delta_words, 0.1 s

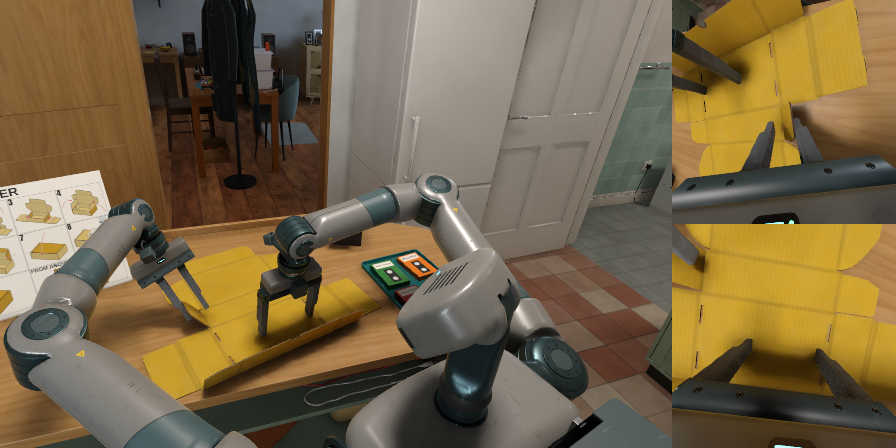R -85 714 796, -10 98 15, 82 0 57, 116. L -300 694 800, 43 90 -5, -77 34 -53, 34. Base. Camera 1631, 2 49 87, 100 -5 0

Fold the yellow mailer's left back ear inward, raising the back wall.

R down 12 away 1 tipaway 0 open 1 L left 1 down 5 away 2 tipnear 2 cw 2 tipright 6 close 12 B500500500
